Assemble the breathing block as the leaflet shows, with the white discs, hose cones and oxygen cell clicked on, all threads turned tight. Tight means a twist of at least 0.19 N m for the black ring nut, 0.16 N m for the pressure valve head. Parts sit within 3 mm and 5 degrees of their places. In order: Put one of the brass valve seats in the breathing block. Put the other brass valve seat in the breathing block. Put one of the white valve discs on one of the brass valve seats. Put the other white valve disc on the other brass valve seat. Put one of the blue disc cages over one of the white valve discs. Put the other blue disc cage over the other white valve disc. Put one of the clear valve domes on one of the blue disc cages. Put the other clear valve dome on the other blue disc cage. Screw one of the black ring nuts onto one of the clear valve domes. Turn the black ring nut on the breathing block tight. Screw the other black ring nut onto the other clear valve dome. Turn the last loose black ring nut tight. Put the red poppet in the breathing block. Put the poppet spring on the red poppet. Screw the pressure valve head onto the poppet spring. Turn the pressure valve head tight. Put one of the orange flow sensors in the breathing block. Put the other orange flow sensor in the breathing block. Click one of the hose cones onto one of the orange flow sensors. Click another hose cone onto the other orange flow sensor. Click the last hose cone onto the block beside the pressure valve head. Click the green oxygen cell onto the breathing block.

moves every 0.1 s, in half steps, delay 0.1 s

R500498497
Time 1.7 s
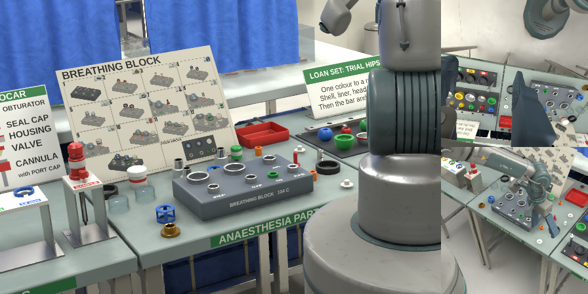C519 R578603619501600500406501465090e565488537

B505501500
B516502500
B532504500
B546505500
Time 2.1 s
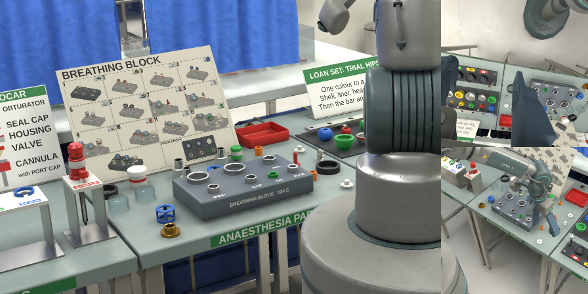C519 R577603622500600501406501465090e564489540

B554506500
R497498500 B556506500
B551506500
B542505500
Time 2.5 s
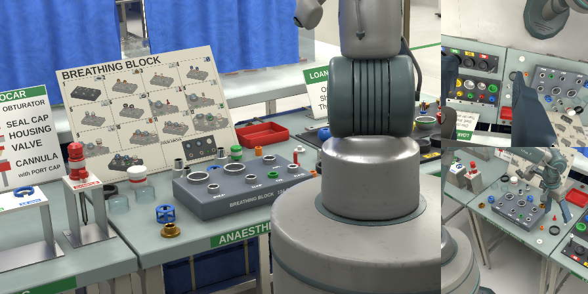C519 R566603643501600500406501465090e554489559

B527504500
B512502500
hold
hold
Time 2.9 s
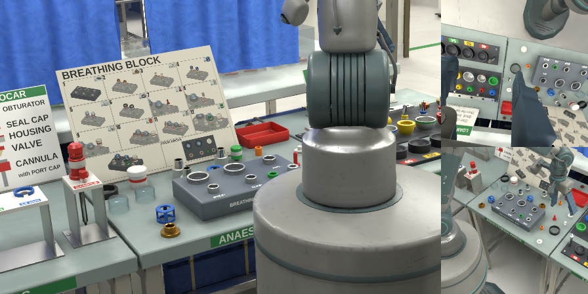C519 R561603651501600500406501465090e548488569

hold
hold
hold
hold
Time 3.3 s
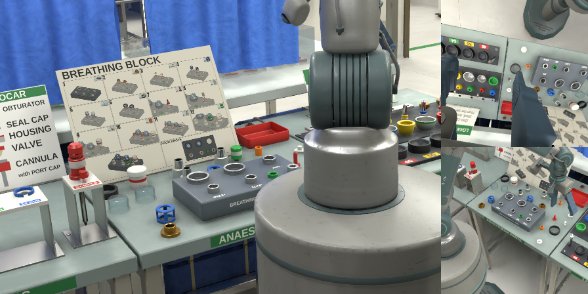C519 R562603651501600500406501465090e548489569

hold
R495496496
R489494492500498500460
R472496480499496502460
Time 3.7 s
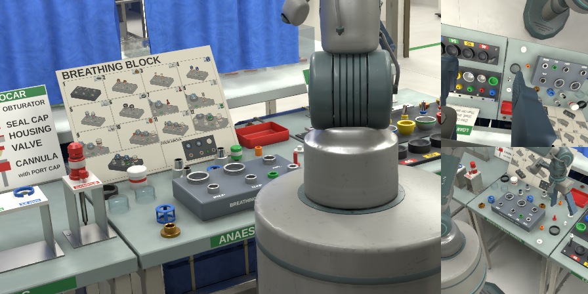C519 R561603651501600500406501465090e548488569

R454504469499492502460
R432516458500488503462
R416528449499486504500
R408534443498484506500
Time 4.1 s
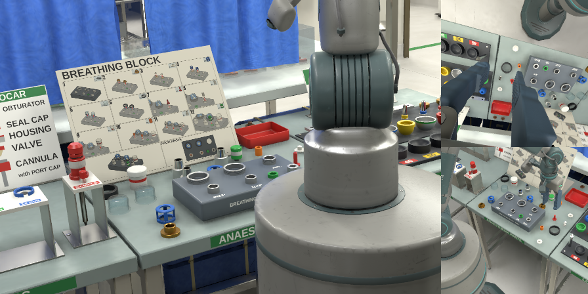C519 R550605644499600500409499459039e545487566

R406536442496484505500
R407538440496484505500
R407536440498484506500
R407536440498484506500
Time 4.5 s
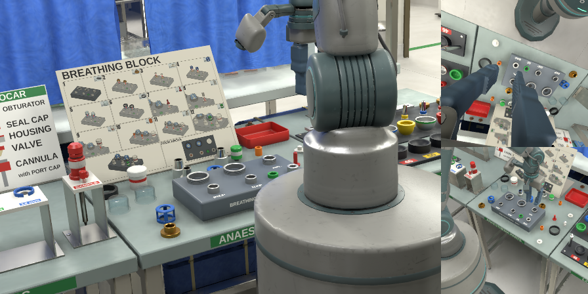C519 R531613632497600498414496449031e539485563

R406536442495484506500
R406538442495484506500
R406536442495484506500
R407536440496484505500
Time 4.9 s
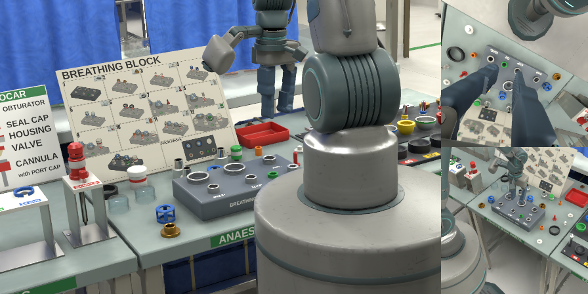C519 R511621621494600494421492439031e532485562

R406536442498484506500
R408538443497484508500
R408536443495484506500
R408536443495486506500
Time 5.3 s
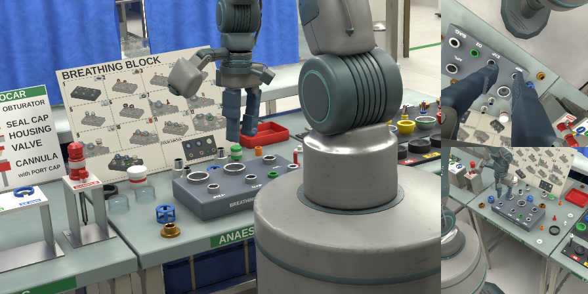C519 R492630609492599492429488430031e524487563

R406536442495486506500
R406536442495484506500
R406536442496484505500
R413536447496486505500
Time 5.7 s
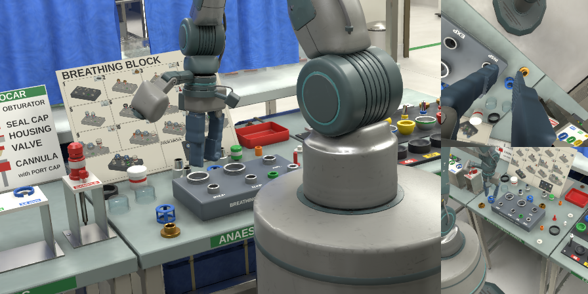C519 R473638597491599488438485423031e511491565

R422534451495486504500
R440528464496490505500
R462518477496494505500
R483508490
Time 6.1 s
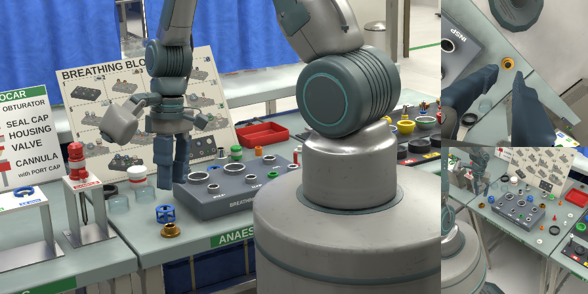C519 R458645588490598485445482419031e499497566

R495502496
hold
hold
hold
R503502500
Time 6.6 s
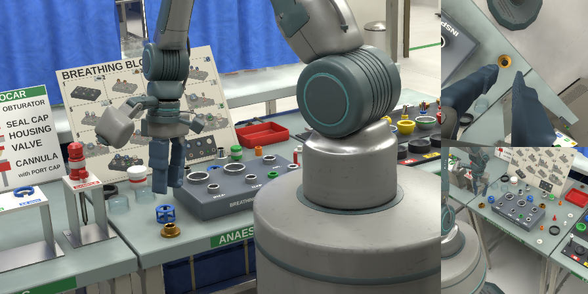C519 R456646587489598484445481419031e497498566

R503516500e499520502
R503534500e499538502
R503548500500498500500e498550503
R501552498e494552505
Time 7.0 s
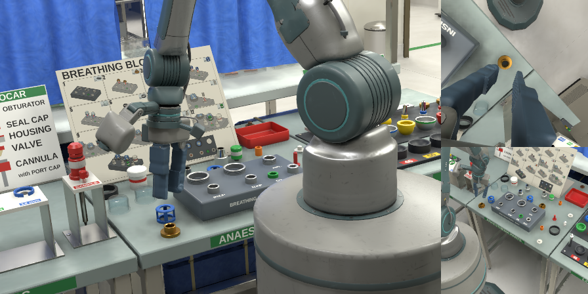C519 R456650587489598484445481419031e497502567

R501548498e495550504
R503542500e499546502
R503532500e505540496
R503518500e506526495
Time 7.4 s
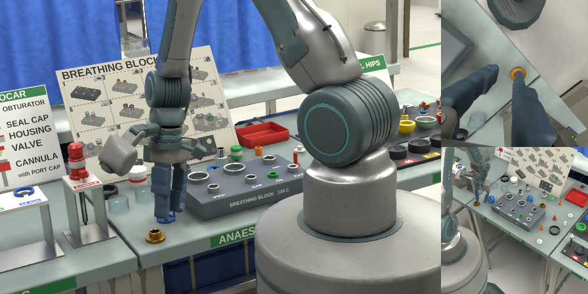C519 R456660587490598484446481418031e496512567

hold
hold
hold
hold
